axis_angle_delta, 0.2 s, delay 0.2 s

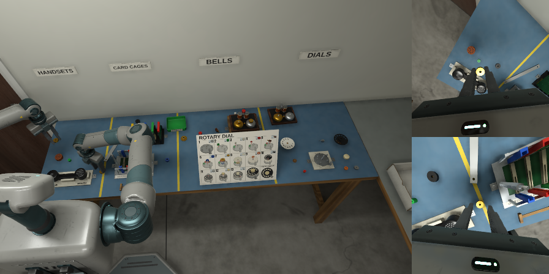R 564 100 46, 0 0 -100, -50 -87 0, 44. L 673 302 198, 0 0 -100, 70 -72 0, 25. Base. Camera -247 -466 1421, 58 -2 -81, -7 -100 -2

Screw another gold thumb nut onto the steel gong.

right position: 0.0 -0.2 -0.1; rotation: 0.33 -0.93 0.14 0.1
left position: 0.0 0.0 0.0; gripper: 0.0
base: 0.0 0.0 0.0
